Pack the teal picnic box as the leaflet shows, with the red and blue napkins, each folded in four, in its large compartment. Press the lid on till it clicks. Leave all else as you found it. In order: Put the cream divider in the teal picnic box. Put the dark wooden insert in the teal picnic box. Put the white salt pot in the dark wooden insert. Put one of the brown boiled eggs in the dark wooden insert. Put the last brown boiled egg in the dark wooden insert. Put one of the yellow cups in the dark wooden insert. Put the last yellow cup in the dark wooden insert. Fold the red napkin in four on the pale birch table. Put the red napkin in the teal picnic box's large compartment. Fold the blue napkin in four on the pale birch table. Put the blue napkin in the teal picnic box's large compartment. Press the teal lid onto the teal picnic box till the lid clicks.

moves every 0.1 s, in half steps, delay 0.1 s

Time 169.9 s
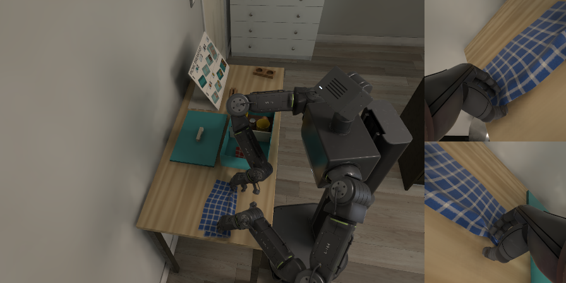C550 R506805421498600501404498529025t513520605i517558605m504558605r489558602l477560591e509712466 L492805376498600501596502471025t513480604i517442605m504442605r489442602l477440591e559757306

R502474500t500499500i500502500m500502500r500502500l500502500 L502486502t499502500i500497500m500497500r500497500l500497500
R500452496500496500500t500493500i500507500m500507500r500507500l500507500 L502472502t499507500i500492500m500492500r500492500l500493500
R493442480500484500500i500507500m500507500r500507500e506450500 L496456498500504500500t500507500i500493500m500493500
R485450463500470500500l500505500 L488448492500508500500t500505500
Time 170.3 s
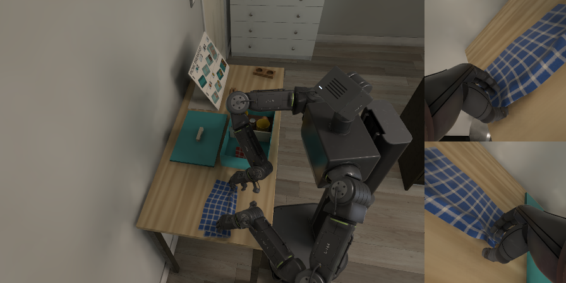C550 R506801420498600501404498527033t513517605i517562605m504562605r489563602l477564592e509710467 L492802376498600501596502471034t512484604i517437605m503437605r489437602l477435591e559756306

R478464447500458500500i500502500 L475454481500518500500l500498500
R474478439500452500500 L463466471500524500500
R472486437500450500500 L457478464500530500500
R474490437498450500500e498508506 L453484462500530500500
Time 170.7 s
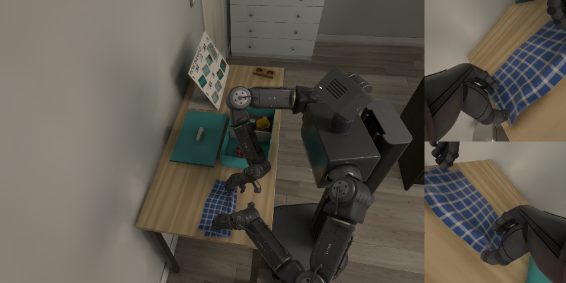C550 R502795412498600501400498506039t513513605i517565605m504565605r489566602l477568592e510703465 L488796372498600501592502462040t512487604i517434605m503434605r489434602l477432591e557752304

R474490437498450500500e495526522 L451486462500530500500
R474490437498448502500e493542530 L451488462500530500500
R472492437498448502500e495550526 L451490462500532502500
R472492437498448502500e495550528 L448490460500532502500
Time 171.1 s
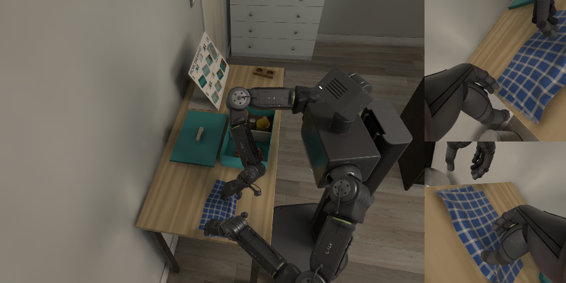C550 R498794401498600500403499478039t513513605i517565605m504565605r489566602l477568592e509705467 L480794366499600501584501446040t512487604i517434605m503434605r489434602l477432591e555746302

R472492437498450500500e497552524 L448488460500532502500
R472490437498450500500e497552516 L449488462500532502500
R472492439498450500500e500546506 L451490462500532500500e480498513
R472492437498448502500 L451488462500532500500e467496521
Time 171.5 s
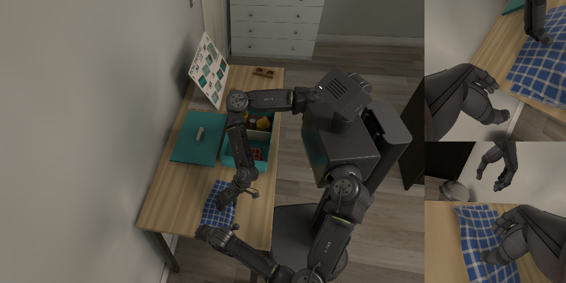C550 R493793391499600500413499451040t513513605i517565605m504565605r489566602l477568592e509713470 L472793359499600501573502432040t512487604i517434605m503434605r489434602l477432591e552744303

R472492437498448502500 L451488464500532502500
R472492437498448500500e499504468 L453490466500532502500
R472492437498450500500 L459490476500532502500
R474492439498450500500e500504460 L465492485500532502500
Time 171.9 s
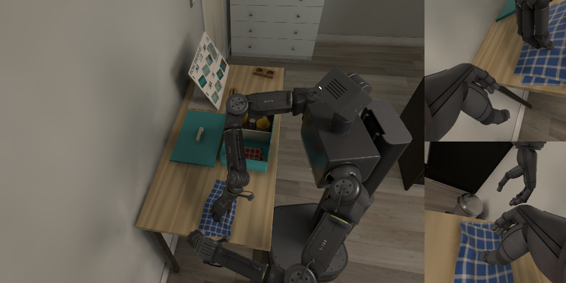C550 R488792380499600500430499429040t513513605i517565605m504565605r489566602l477568592e509715467 L464791353499600502560502420040t512487604i517434605m503434605r489434602l477432591e547743307

R478494441498450500500e502502454 L476494499500532500500
R482496443496450500500e504514458 L484498511498532500500
R484498447496448502500e504532460 L493500524498530500500
R486500448496450502500e507550464 L501502534498530502500
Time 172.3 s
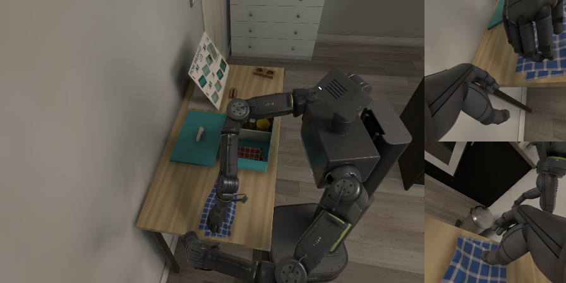C550 R485791371500600499453499412040t513513605i517565605m504565605r489566602l477568592e509715460 L459791353500600502545502411040t512487604i517434605m503434605r489434602l477432591e540743312

R488502452498450502500e511566466 L505504540500528502500
R492504456498454500500e515574463 L507502538500524500500
R495504464498460500500e517568463 L507502532500518500500
R499504474498470500500e515554467 L507500524500512500500
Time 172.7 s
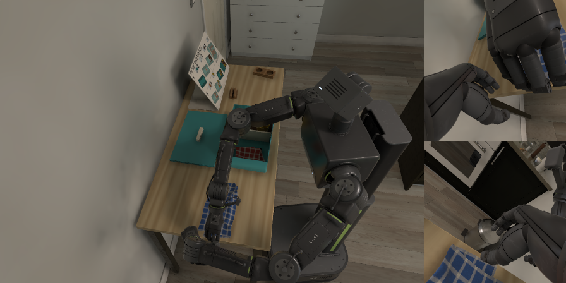C550 R482792363500600499478499403040t513513605i517565605m504565605r489566602l477568592e510724454 L460792358499600502531502405040t512487604i517434605m503434605r489434602l477432591e537744316

R499502486 L507500516500508500500
R502502494498490502500
hold
L502498504
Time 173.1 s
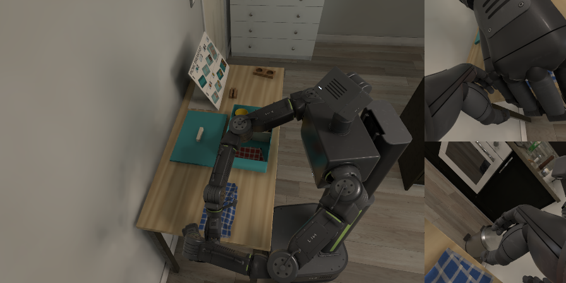C550 R482792360500600498488498401040t513513605i517565605m504565605r489566602l477568592e512730450 L460792360500600502527502404040t512487604i517434605m503434605r489434602l477432591e536744318

R502498502500500500500
hold
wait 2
B497499495
B487497482
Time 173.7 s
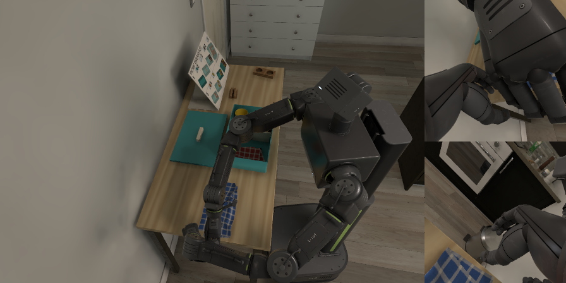C550 R482792360500600498489498401040t513513605i517565605m504565605r489566602l477568592e512731450 L460792361500600502527503404040t512487604i517434605m503434605r489434602l477432591e535744318

B474494464
B464491449
B458490441
R506496506 B458490440
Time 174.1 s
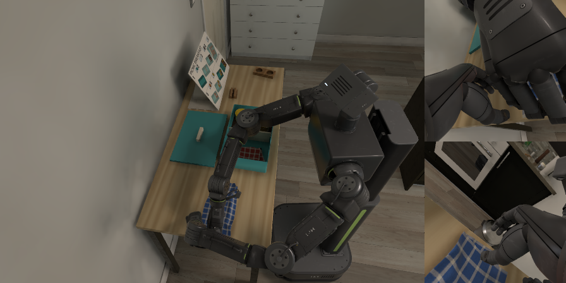C550 R486792374500600498479498402040t513513605i517565605m504565605r489566602l477568592e525730462 L465792377500600503517503402040t512487604i517434605m503434605r489434602l477432591e536744327

B464492448
B474494463
B487497481
hold
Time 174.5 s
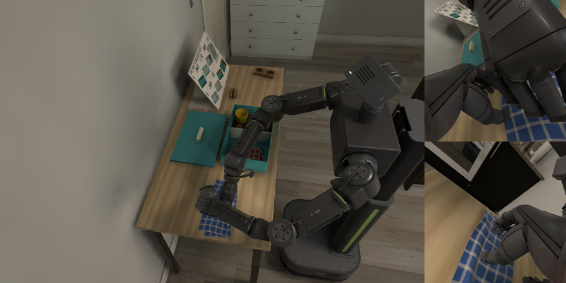C550 R498792397499600498465498406040t513513605i517565605m504565605r489566602l477568592e548731477 L477791404500600502502502400040t512487604i517434605m503434605r489434602l477432591e539744344

hold
hold
hold
hold
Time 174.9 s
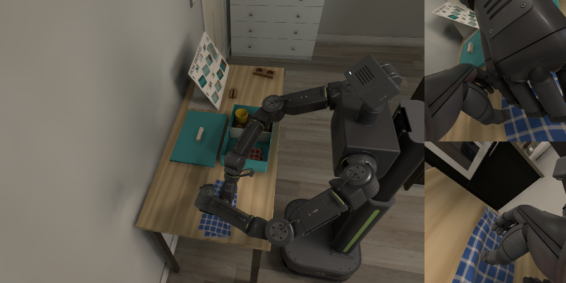C550 R497793398500600498464498407040t513513605i517565605m504565605r489566602l477568592e550731478 L476793405501600503501503400040t512487604i517434605m503434605r489434602l477432591e539744345

hold
hold
hold
hold
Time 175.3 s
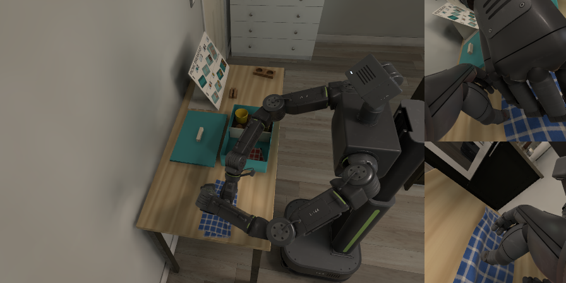C550 R498792398499600498464498407040t513513605i517565605m504565605r489566602l477568592e550731478 L477792405500600502501502400040t512487604i517434605m503434605r489434602l477432591e539744344

hold
R502514502t500499500i500501500m500501500r500501500l500501500 L502514502t500501500i500499500m500498500r500499500l500499500
R500530502500498500500t500496500i500504500m500504500r500504500l500504500e512540490 L500532502500498500500t500504500i500496500m500496500r500496500l500496500
R500546502i500504500e515556483 L498546502
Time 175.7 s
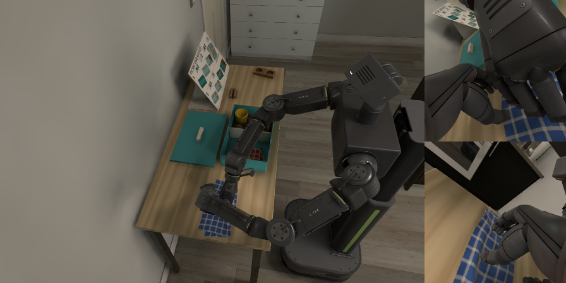C550 R497793398499600498464498407040t513513605i517565605m504566605r489566602l477568592e550731478 L477792405500600503501503400040t512487604i517434605m503434605r489434602l477432591e539744345

R498552504m500503500e517562481 L498552500
R500554504500498500500 L500552502498498502500
R502550504 L500550502
R504544502 L500546500
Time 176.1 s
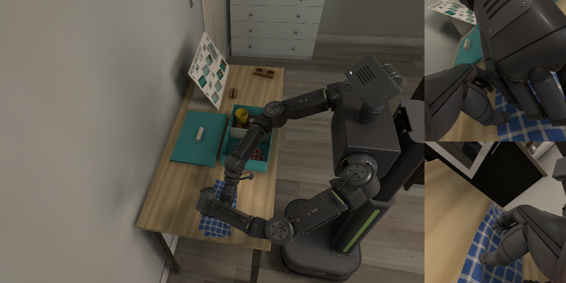C550 R497801398500600498465498406047t513510605i518569605m504569605r489570602l477571592e552740475 L476800405500600503502503400047t512491604i518431605m503431605r489430602l477428591e539747347

R504538502 L502540502
R502526502500500502500 L502526502
hold
L504506500500500500500
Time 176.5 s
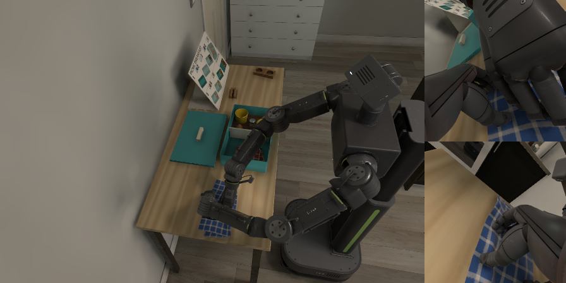C550 R497807398500600498465498406048t512509605i518569605m504569605r489570602l477571592e554744473 L475807405500600502503502400048t513491604i518431605m503431605r489430602l477428591e539750350

Rt500503500i500497500m500497500r500497500l500497500 Lt500496500i500502500m500503500r500503500l500504500
Rt501505500i500495500m500495500r500495500l500494500 Lt501494500i500505500m500505500r500505500l500506500
Ri500495500m500495500r500495500 Lr500505500l500506500
Ri500495500m500495500r500495500l500495500 Li500505500m500505500r500505500l500506500
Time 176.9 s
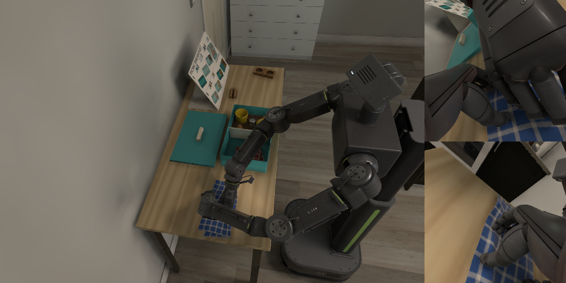C550 R497807399499600499465498406045t512510605i517567605m504567605r489567602l477568592e554744472 L476807405499600502503502400045t512490604i517432605m503433605r489432602l477432592e539750350

Ri500495500m500495500r500495500l500495500 Lt501495500i500505500m500505500r500505500l500506500
Rt500505500i500495500m500495500r500495500l500494500 Li500505500m500505500r500505500l500506500
Rt500501500i500495500m500495500r500495500l500495500 Lt501500500i500506500m500505500r500506500l500506500
Ri500495500m500495500r500495500l500495500 Li500506500m500505500r500506500l500505500
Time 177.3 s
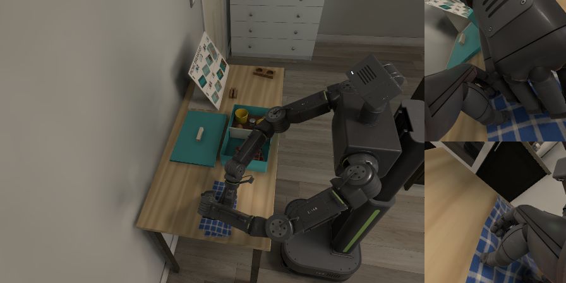C550 R497807399499600499465499406038t512510605i517561605m504561605r489561602l477561592e554744472 L476807405500600502503502400037t512488604i517437606m504439605r489439602l477440592e539750350

Ri500495500m500495500r500495500l500495500 Li500506500m500505500r500506500l500505500
Rt500501500i500495500m500495500r500495500l500495500 Li500506500m500505500r500506500l500505500
Ri500494500m500495500r500495500l500495500 Li500506500m500505500r500506500l500505500
Ri500494500m500495500r500495500l500495500 Li500507500m500505500r500506500l500505500
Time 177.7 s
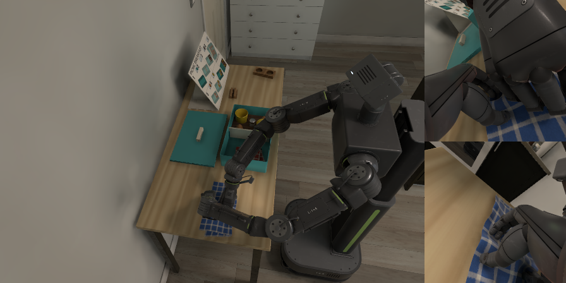C550 R497807399499600499465498406033t512510604i517555606m504555605r489555602l477555592e554744472 L476807405500600502503502400032t512489604i517443606m504445605r489446602l476446592e539750350

Ri500494500m500495500r500495500l500495500 Li500507500m500505500r500506500l501505500
Ri500494500m500495500r500495500l500495500 Li500507499m500505500r500506500l501505500
Ri500493500m500494500r500495500l500495500 Li500508499m500505500r500506500l500505500
Ri500493499m500494499r500495500l501495500 Li500507500m500505500r500506499l500505500
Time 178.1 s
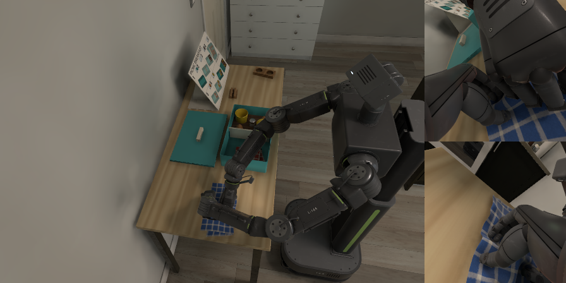C550 R497807398499600498465498406027t512509604i517549606m504550606r489548602l476549592e554744472 L476807405500600503503503400026t513489604i517450606m504451605r489454603l477452592e539750350

Ri500497499m500494499r500495500l501495500 Li500506500m500505500r500506499l500505500
Rm500494499r500494500l500495500 L502506500i500507499m500505500l500505500
Rm500495500r500494500l500495500 Li500507498m500505500
Rm500495500l500497500 Lm500505500
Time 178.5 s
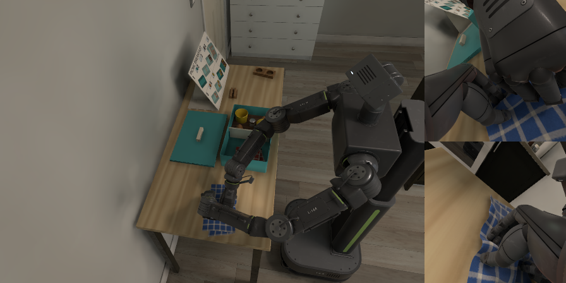C550 R497807398499600498465498406021t512511604i517544605m503544605r489542602l477543592e554744472 L476807405500600502503502400018t514488604i517457606m504458605r489461602l476459592e539750350

Rt501509500i500498500m500499500 Lt499489499m500500499
Rt501516499i500495499m500498499 Lt500482498i499505498m500501499
Rt501522497i500491497m500497498 Lt500478497i499507497m500502499
Rt502522496i499490497m501494498 Lt500483497i499507497m500504499
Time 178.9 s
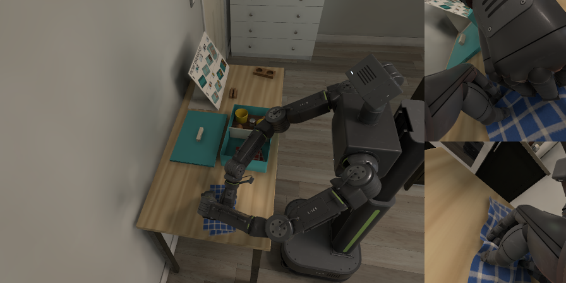C550 R497807398499600498465498406015t512514605i517543605m503541605r489538603l477540592e554744472 L476807405500600502503502400007t514481604i517463604m504461604r489461602l476460592e539750350

Ri499492497 Lt500486497m500504499
Rm501494498
R504504502t501514496i500492496 L502502502t500486496
R504494502i499492496 L502492502
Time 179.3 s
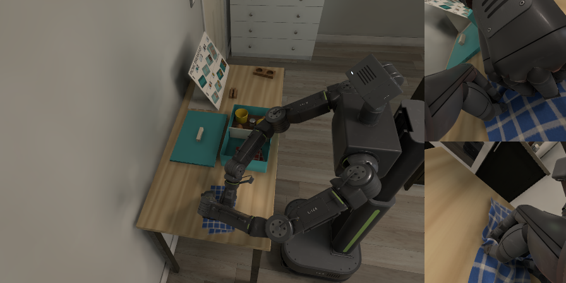C550 R497807398499600498465498406003t512524604i517539604m504539605r489538602l477540592e554744472 L476807405500600502503502400000t514476604i515463603m503464604r489461602l476460592e539750350

R504482502 L502480502
R504470502 L502468502
R504460502t502514496 L502460502
R506460502 L504460502
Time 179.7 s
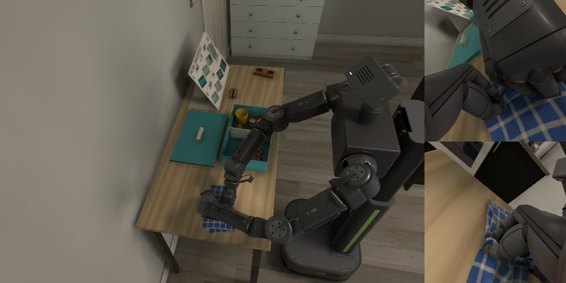C550 R496805399499600498465498406000t512525604i515539604m505537605r489538602l477540592e553743474 L476805405500600502503502400000t514476604i515463603m503464604r489461602l476460592e539749349

R504464502 L504464502
R504476502 L504476502
L502486500
hold
